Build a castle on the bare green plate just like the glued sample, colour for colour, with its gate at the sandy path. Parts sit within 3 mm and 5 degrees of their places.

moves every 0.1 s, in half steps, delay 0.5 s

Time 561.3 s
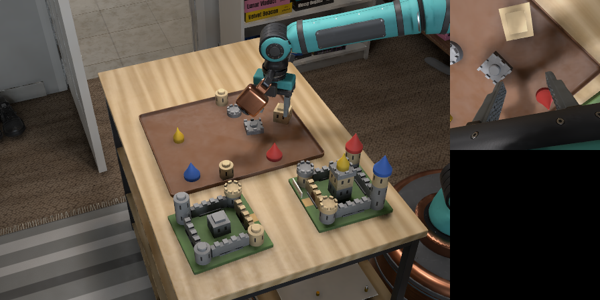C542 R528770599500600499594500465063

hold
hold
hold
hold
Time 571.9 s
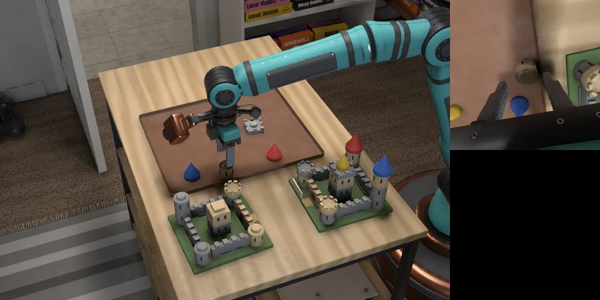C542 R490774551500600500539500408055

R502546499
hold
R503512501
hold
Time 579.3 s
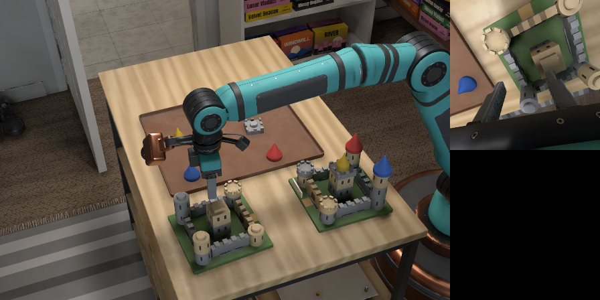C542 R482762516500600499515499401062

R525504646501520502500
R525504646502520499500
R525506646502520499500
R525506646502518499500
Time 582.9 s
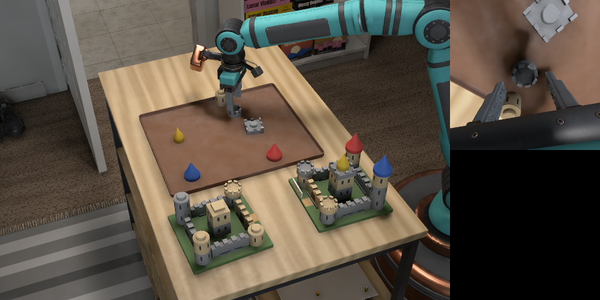C542 R497783620500600500466500406062

hold
hold
hold
R502498499500500500482
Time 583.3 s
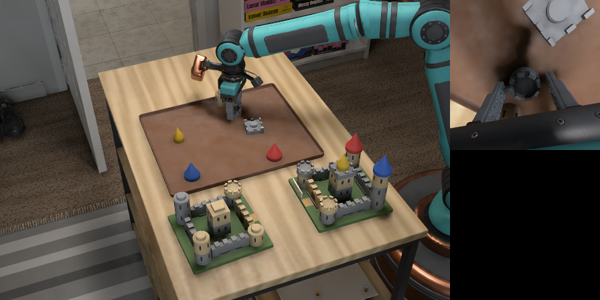C542 R497789620500600500466500406062

hold
hold
hold
hold
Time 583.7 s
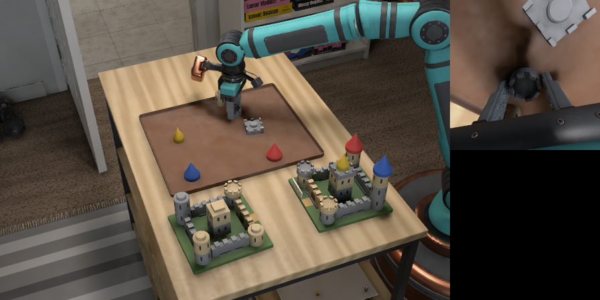C542 R497789620500600500466500406052

hold
R503478497
R503454492
R503422472
R507406447
R508416409500502500500
R512440379
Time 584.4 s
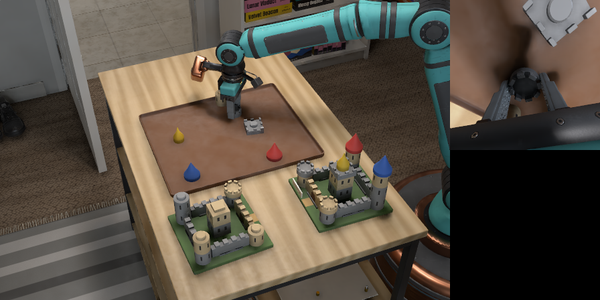C542 R497789620500600500466500406045

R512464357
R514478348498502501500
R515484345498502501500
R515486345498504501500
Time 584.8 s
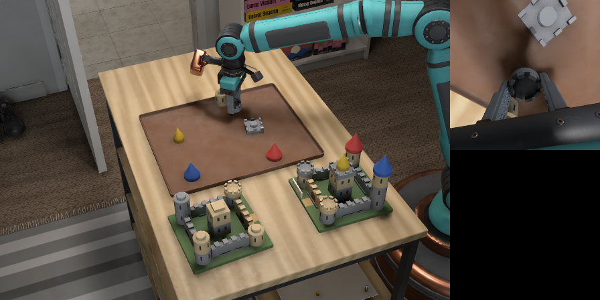C542 R497779616500600500466500406045

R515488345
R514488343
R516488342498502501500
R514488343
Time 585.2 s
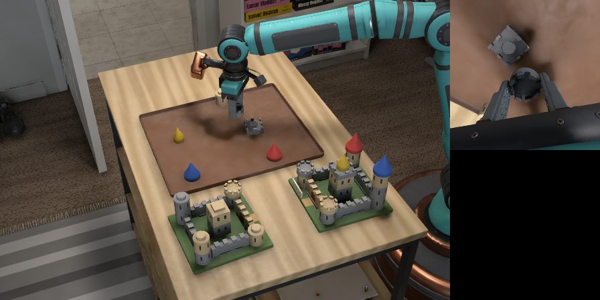C542 R499773595500600500465500406045

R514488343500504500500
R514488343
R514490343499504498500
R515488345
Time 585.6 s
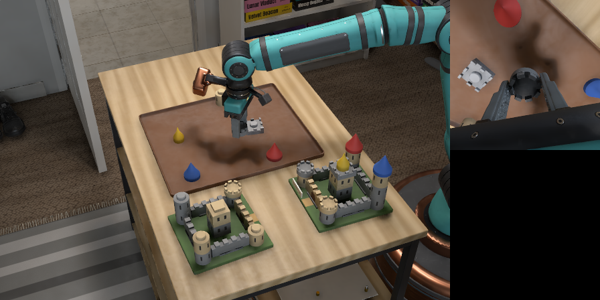C542 R501771571500600500463500407045

R515488345
R515488345498502501500
R515490345498504501500
R513490346
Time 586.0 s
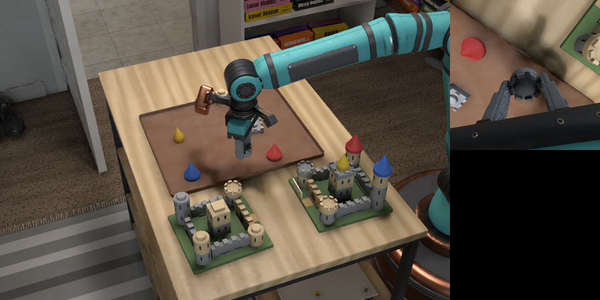C542 R503770546500600501462501408045

R514492348
R513498355
R511512380498502501500
R509524411
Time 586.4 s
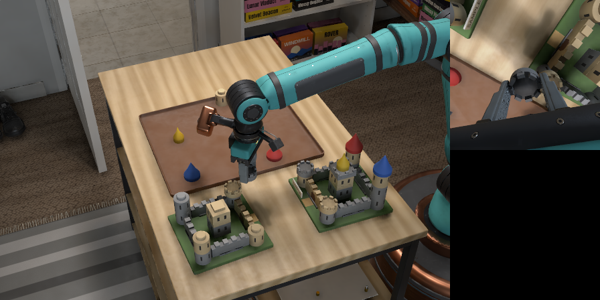C542 R506769522500600501461501408045

R505522447
hold
hold
hold
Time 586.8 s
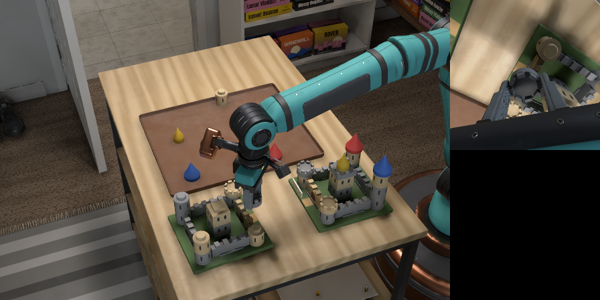C542 R508768499500600501459501409045

hold
hold
hold
R502498504
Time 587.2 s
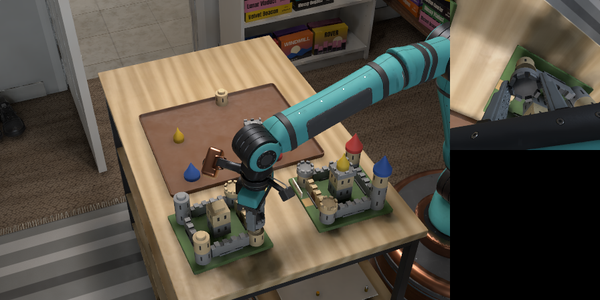C542 R508771490500600500459500409045

R501498506
hold
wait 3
R503510501
R504524498
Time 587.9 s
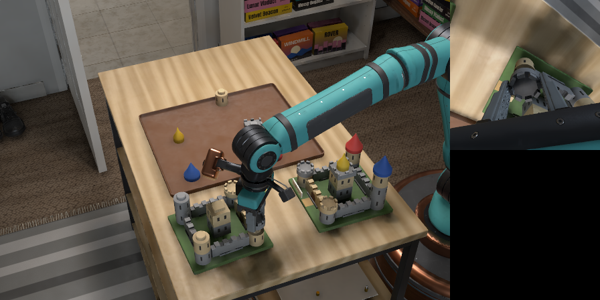C542 R508771490500600500459500409045

R504534498
R504532498
R503522501
R503512503500500500513
R501504502
hold
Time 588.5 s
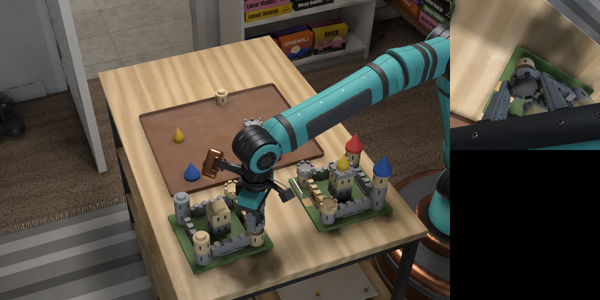C542 R508774490500600500459500409045

hold
R501494502
R502478505
R505458511
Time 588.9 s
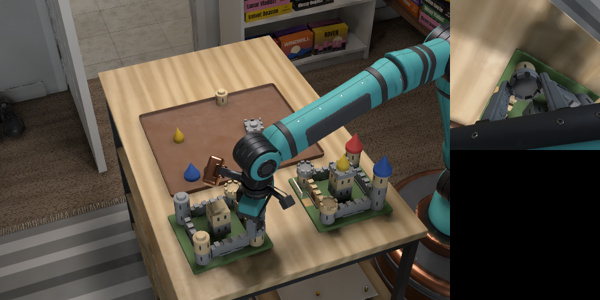C542 R509778490500600500459500409058

R509436535
R516428565500500500504
R522442600
R528466623
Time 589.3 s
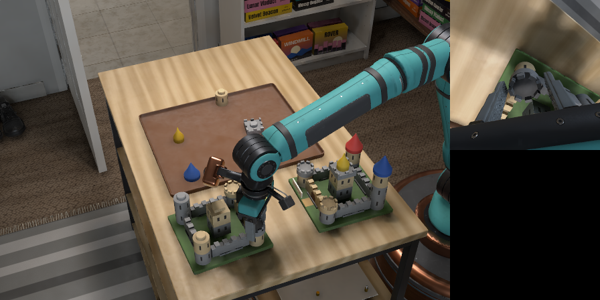C542 R509777490500600500459500409058

R532488639
R533502645
R534506647
R533506645
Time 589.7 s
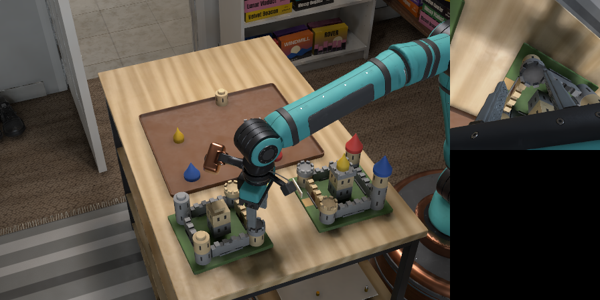C542 R510768497500600500459500409062

R533508645
R533508645
R534506647
R534508647
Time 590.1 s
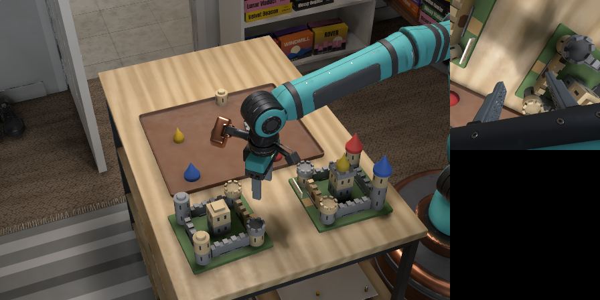C542 R515767519500600500459500409062

R534510642
R533516634
R527522611
R521528583
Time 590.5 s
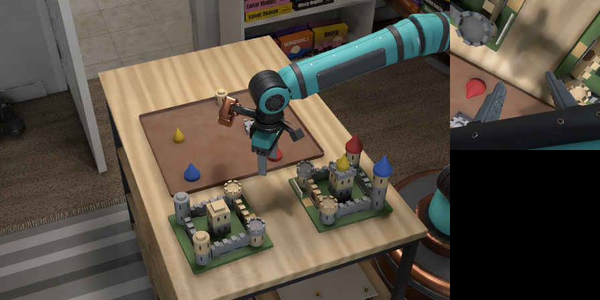C542 R519769542500600499459499409062

R513522549
hold
hold
hold
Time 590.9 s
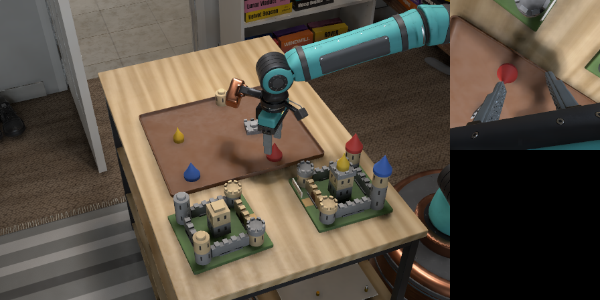C542 R524771563500600499459499409062

hold
hold
hold
R502498499
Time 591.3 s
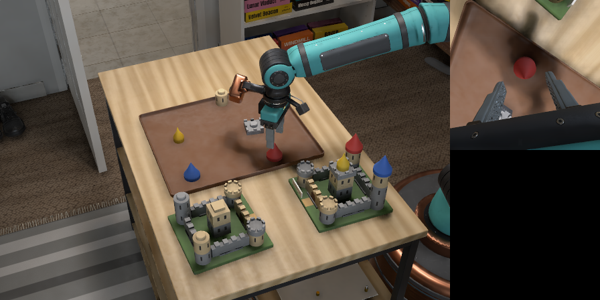C542 R525774569500600500459500409062

R501500497
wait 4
R504512498
R504530498
R502556499
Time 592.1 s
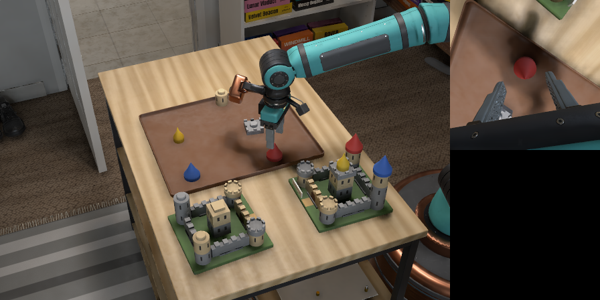C542 R525774569500600500459500409062

R502570499
R500570500
R503558501
R503536501
hold
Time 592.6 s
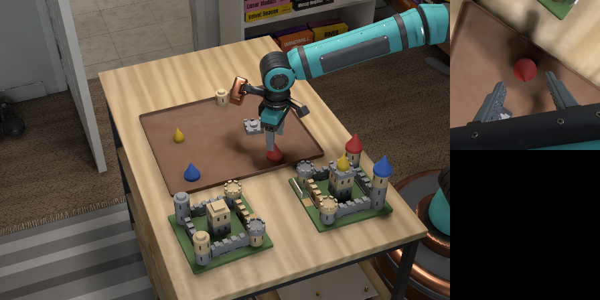C542 R525778569500600500459500409062

hold
R502498499500500500490
R502498499
hold
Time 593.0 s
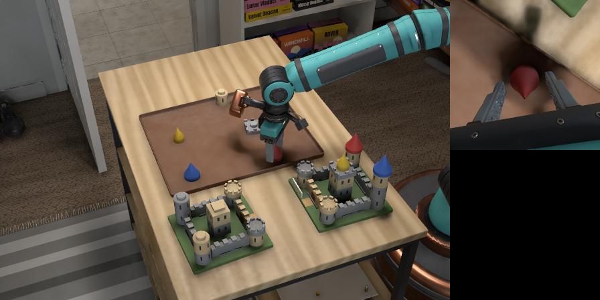C542 R525788569500600500459500409062

hold
R502498499500500500482
hold
hold
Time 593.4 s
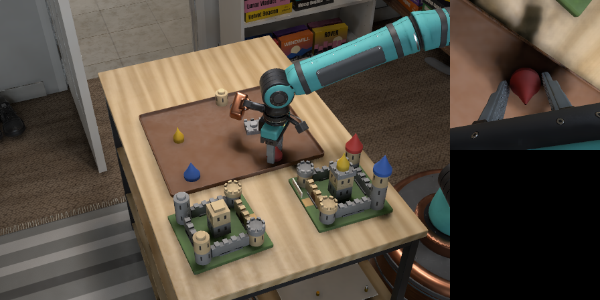C542 R525789569500600500459500409052

hold
hold
hold
R502478499
R498454496
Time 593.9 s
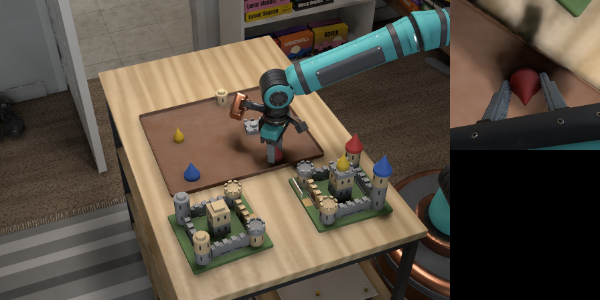C542 R525789569500600500459500409045

R493420484
R481400462500498500500
R465404430500496500500
R448424402500494500500
R436448379500492500500
R431462368
R430470365498492501500
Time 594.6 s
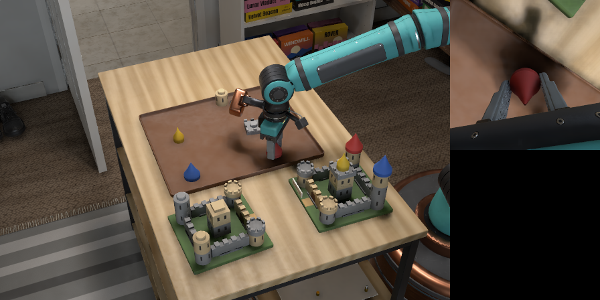C542 R524782568500600500459500409045

R429472363498492501500
R429474363498492501500
R429474363498492501500
R430474365498494501500
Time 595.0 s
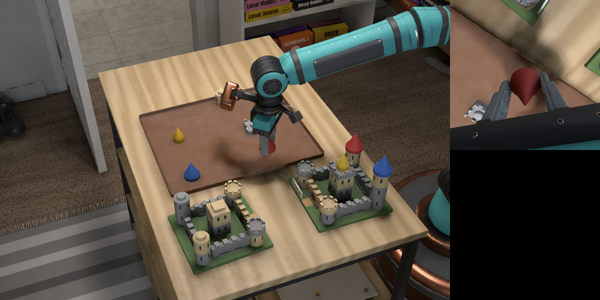C542 R516771553500600501462501408045

R430474365498494501500
R430474365500494500500
R427474364500492500500
R428474366500492500500
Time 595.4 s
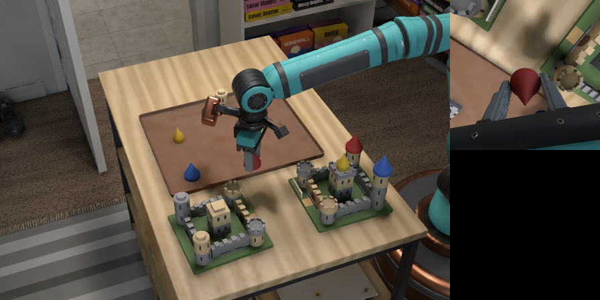C542 R505766532500600501465501406045

R428474366498492501500
R429478367498494501500
R433484372497494499500
R444502393497494499500
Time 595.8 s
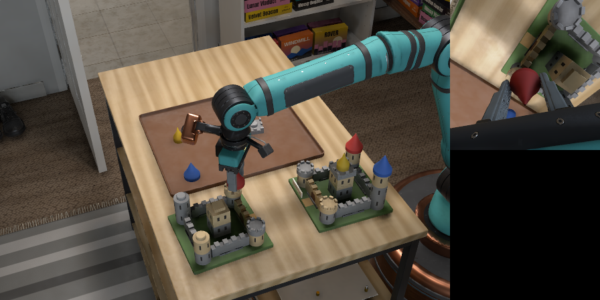C542 R494763511500600501469501405045

R459516422
R476518456
R489510479
hold
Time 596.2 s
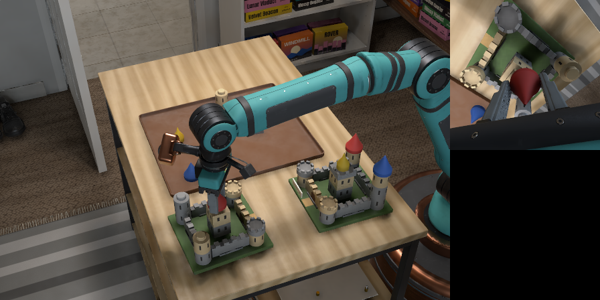C542 R483759489500600501473501404045

hold
hold
hold
hold
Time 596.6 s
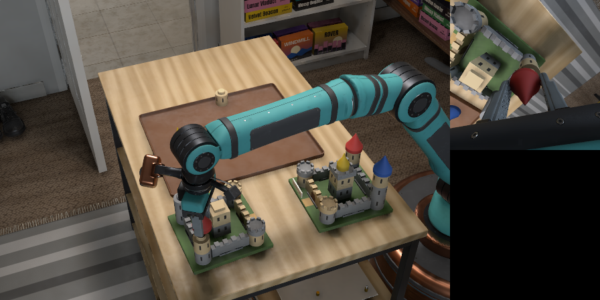C542 R477761477501600500475500403045

R502496505
hold
hold
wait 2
R503510503
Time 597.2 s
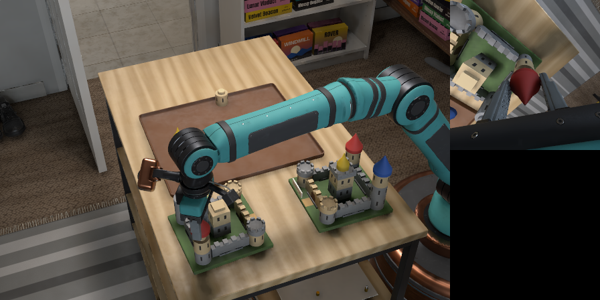C542 R476761476500600500475500403045

R503524503
R503532503
R503530501
R503520501
R503512501501500502513
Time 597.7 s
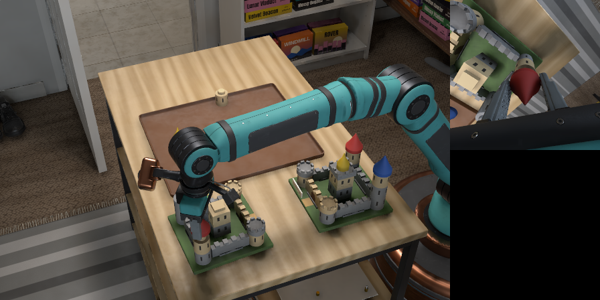C542 R476762476500600500475500403045

hold
hold
hold
R501494502
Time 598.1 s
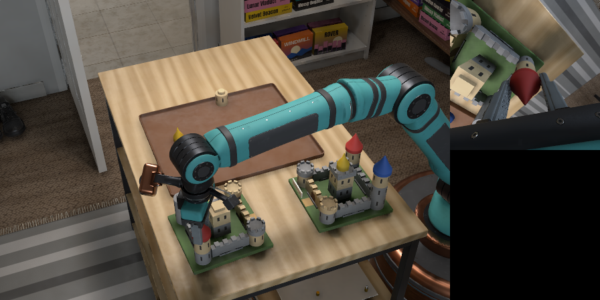C542 R477767476500600500475500403045

R501476502
R502456505
R505424517500498500500
R511406535500498500510
R522416569500494500500
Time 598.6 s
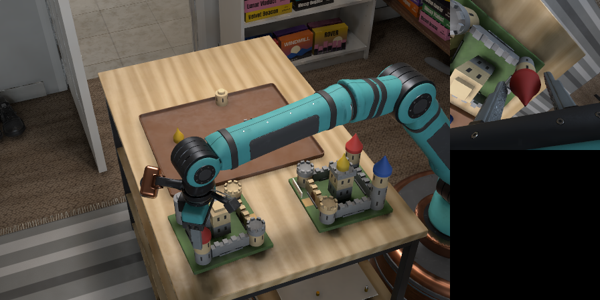C542 R477768476500600500475500403058

R531444600500492500500
R538476625500488500500
R541498637500488500500
R542510641500486500500
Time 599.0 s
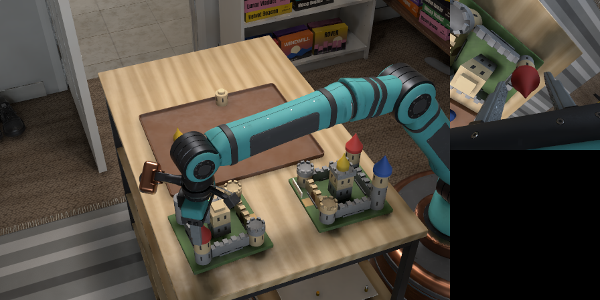C542 R477761477500600500475500403058

R543514643500486500500
R545516642500486500500
R543516643500488500500
R543516643500488500500
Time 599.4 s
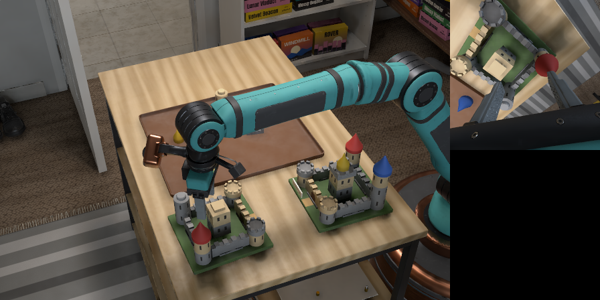C542 R481752492500600500480500402068

R542516641500488500500
R544516640502486499500
R544516640503486501500
R544516640503486501500
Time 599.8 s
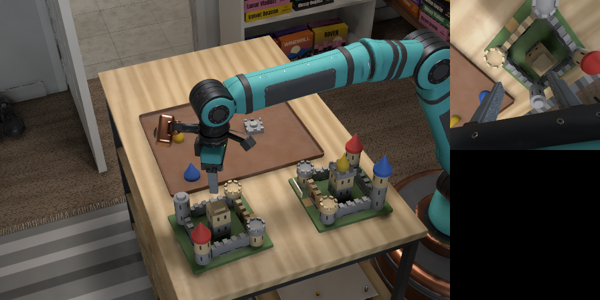C542 R487755514500600500487500401068

R542516641501488502500
R542516641500488500500
R544516640500488500500
R544516640502488499500
